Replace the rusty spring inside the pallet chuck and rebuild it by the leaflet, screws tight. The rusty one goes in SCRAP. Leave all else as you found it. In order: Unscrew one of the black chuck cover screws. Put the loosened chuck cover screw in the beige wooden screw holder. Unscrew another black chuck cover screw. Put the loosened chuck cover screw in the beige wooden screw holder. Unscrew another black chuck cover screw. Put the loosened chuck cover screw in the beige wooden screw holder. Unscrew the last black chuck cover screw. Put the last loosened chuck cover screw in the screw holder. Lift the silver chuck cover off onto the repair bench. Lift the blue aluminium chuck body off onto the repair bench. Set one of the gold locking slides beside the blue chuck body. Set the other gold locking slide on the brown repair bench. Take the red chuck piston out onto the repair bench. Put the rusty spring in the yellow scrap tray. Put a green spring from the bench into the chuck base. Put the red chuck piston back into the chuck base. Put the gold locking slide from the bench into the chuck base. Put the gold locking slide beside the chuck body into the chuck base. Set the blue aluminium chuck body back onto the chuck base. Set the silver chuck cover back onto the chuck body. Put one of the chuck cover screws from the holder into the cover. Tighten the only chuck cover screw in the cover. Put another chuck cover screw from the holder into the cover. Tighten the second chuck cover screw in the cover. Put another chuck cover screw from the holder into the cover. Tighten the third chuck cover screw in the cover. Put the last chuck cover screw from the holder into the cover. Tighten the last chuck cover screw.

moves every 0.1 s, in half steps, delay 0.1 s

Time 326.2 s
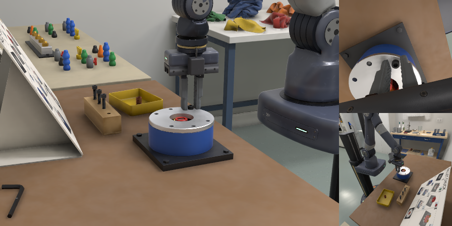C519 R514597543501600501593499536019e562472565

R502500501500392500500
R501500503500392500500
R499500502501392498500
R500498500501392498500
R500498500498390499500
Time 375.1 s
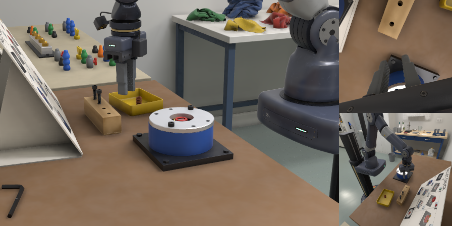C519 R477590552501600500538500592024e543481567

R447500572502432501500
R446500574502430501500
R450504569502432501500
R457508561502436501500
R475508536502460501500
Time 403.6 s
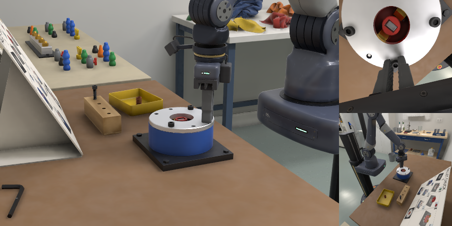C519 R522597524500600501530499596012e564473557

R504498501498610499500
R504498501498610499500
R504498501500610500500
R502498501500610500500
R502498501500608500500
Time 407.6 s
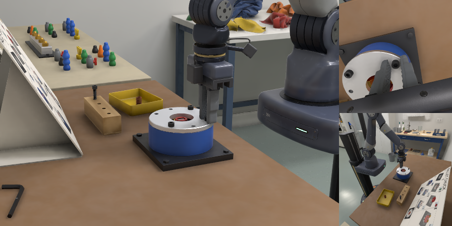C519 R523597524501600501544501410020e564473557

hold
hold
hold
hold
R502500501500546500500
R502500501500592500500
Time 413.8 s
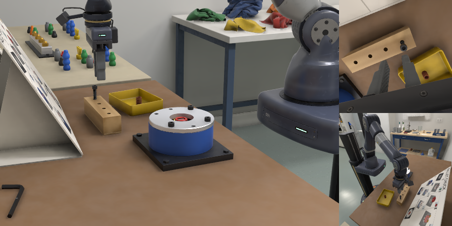C519 R458590583501600501468500595024e532488580

R490502509
hold
hold
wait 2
R504498499
hold
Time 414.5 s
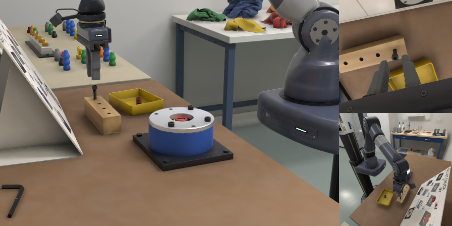C519 R455591585501600501459500591024e529491581

hold
hold
R503516499500500500497
R503532499
R503534499
R502526501
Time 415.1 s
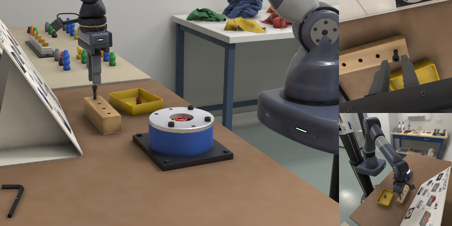C519 R456594585501600501459500591021e528492581

R502514501
hold
hold
R502498501500500500479
hold
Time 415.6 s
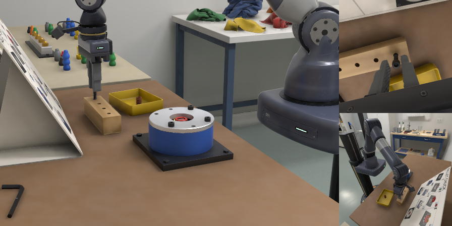C519 R456598585501600501459500591021e526493581

hold
hold
hold
hold
R502478501
R502458501
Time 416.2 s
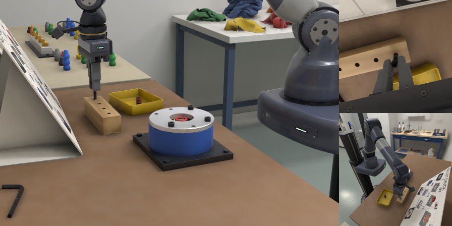C519 R456598585501600501459500591012e526493581

R502448501
R503450499500494500500
R501434498500470500500
R506426494500446500500
R521440478500436500500
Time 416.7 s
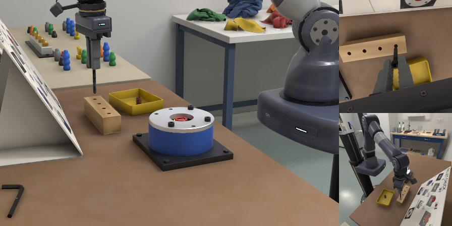C519 R456582585501600501444500583012e532489581

R533462461500434500500
R545482446500432500500
R554496437500434500500
R558500432500434500500
R558498434500434500500
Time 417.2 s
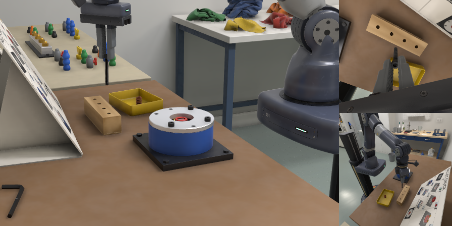C519 R467576571500600501406500533012e542481576

R556498433499432497500
R556500433499434497500
R556500433500434500500
R557498435500434500500
R558498434499434497500
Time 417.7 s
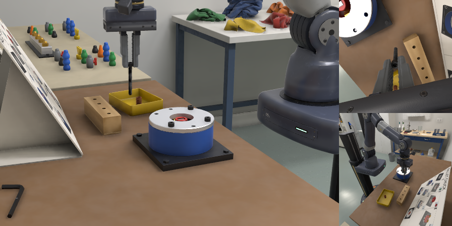C519 R482575552500600501405500470012e552475570

R556500433499432497500
R551506440500434500500
R547508447500438500500
R529506468500462500500
hold
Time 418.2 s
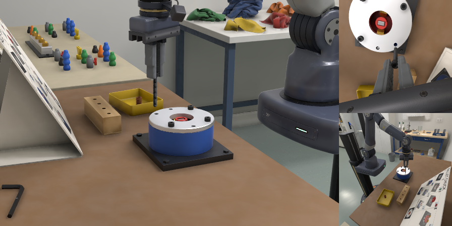C519 R495577535500600502439501421012e560473564

hold
hold
hold
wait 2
R499500504
hold
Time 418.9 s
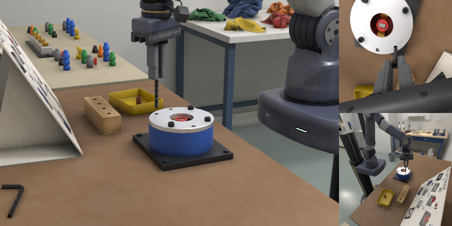C519 R495577535500600501440501420012e560473564

hold
R500498500
hold
R502504501
R501516503
R501522503
R501524503498500499500
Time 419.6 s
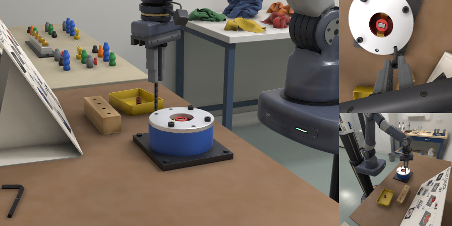C519 R495579535500600501440501420012e559473564

R501516503
R499506502
hold
hold
R502518501
R501540498
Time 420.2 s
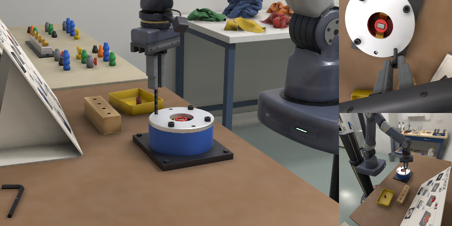C519 R495582535501600501440501420012e557474563

R501556498
R502560501
R502544501
R502526501
hold
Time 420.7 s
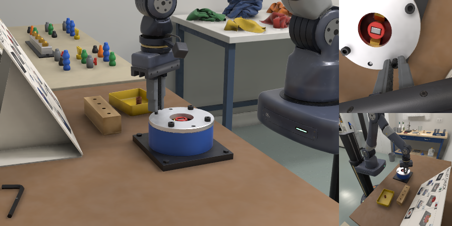C519 R495596535501600501440501420012e550478560

R502504501
hold
hold
R502504501500546500500
R502504501500592500500
R502504501500608500500
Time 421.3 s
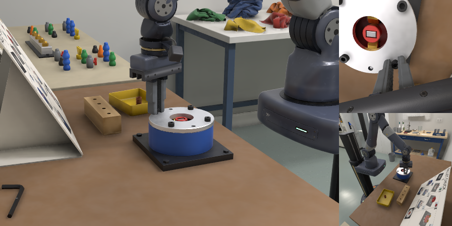C519 R495596535501600501423501436012e550478559

R502504501500608500500
R502504501500608500500
R502504501500610500500
R502504501500612500500
R502504501500610500500
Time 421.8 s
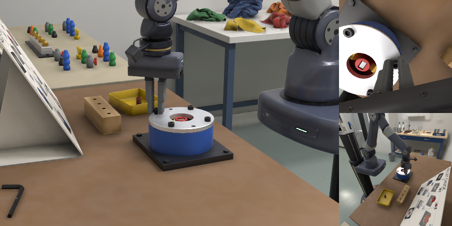C519 R495596535501600501406500534012e550478559

R502504501500608500500
R502504501500612500500
R502504501500612500500
R502504501500608500500
R502504501500610500500
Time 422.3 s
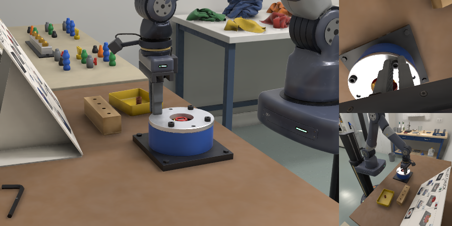C519 R495596535501600501482499598012e550478559

R502504501500608500500
R502504501500610500500
R502504501500610500500
R502504501500610500500
R502504501502612501500
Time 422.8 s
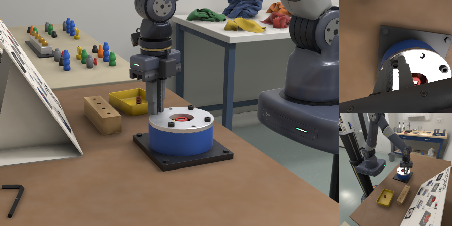C519 R495596535501600500575499566012e549478559

R502504501502610501500
R502502501500608500500
R502502501499610502500
R502502501499610502500
R502502501500610500500
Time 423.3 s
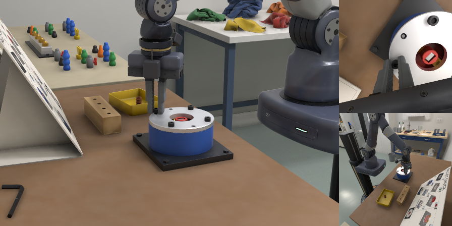C519 R495597535501600501595500468012e550478559

R502502501500596500510
R502502501500518500507
R502502501500434500500
R502500501500398500500
R502498501500390500500
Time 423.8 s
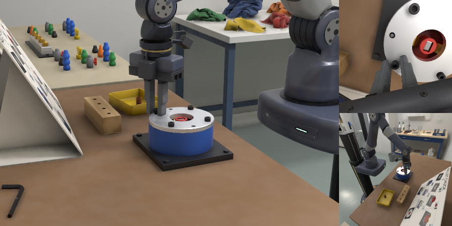C519 R495597535501600501589500454019e550479559

R501498503500392500500
R499500502500390500500
R500500500501390498500
R502498501501392498500
R501498503500392500500
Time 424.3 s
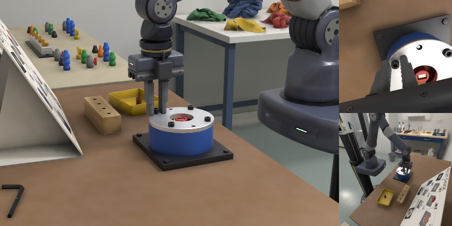C519 R495597535501600501584498554019e549479559

R501500503498390499500
R500500500500390500500
R500498500500390500500
R502498501500390500500
R501500503500392500500
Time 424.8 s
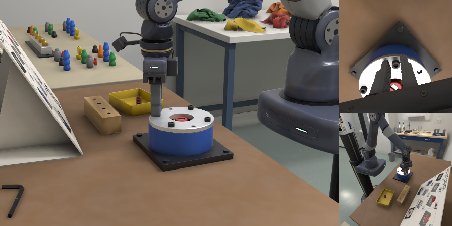C519 R495597535501600501495499600019e550478559

R501500503501392498500
R499500502501390498500
R500498500500390500500
R502498501500392500500
R502500501500392500500
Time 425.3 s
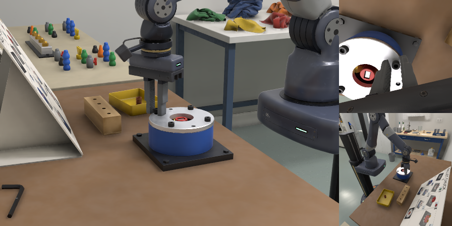C519 R495597535501600501411500546019e549479559

R499500502500392500500
R501498503500392500500
R501498503500390500500
R502500501500392500500
R500500500500390500500
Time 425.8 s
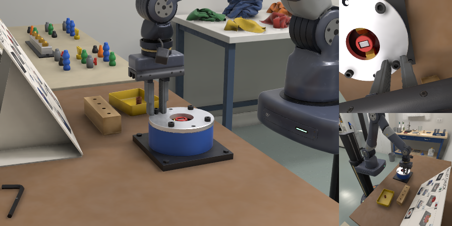C519 R495597535501600501415501447019e550478559

R500500500501390498500
R501498503501390498500
R501498503498390499500
R502498501498398499500
R500500500500440500500
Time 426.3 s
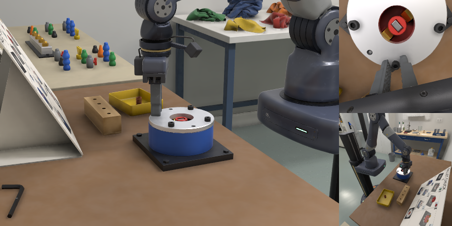C519 R495597535501600501503501400019e549479559

R500500500500478500500
hold
R501498503499500502481
hold
R502500501500502500500
